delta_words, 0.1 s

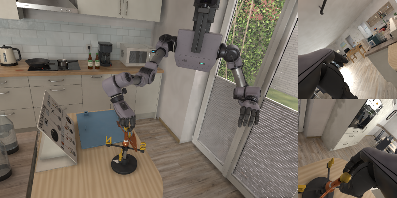R -54 517 759, -1 100 0, 78 0 -62, 24, tips 15 27 125, 22 65 126, 5 66 125, -11 40 66, -27 38 59. L 499 434 750, -26 84 -48, 42 54 72, 96, tips 15 12 123, 26 -105 124, 5 -106 125, -16 -106 122, -40 -102 103. Base. Camera 765, 5 42 91, 99 -11 0

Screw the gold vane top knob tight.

R down 1 away 1 cw 8 close 17t501507498i500495499m500498499r500500500l500500499 L right 0 tipaway 0 B500500500
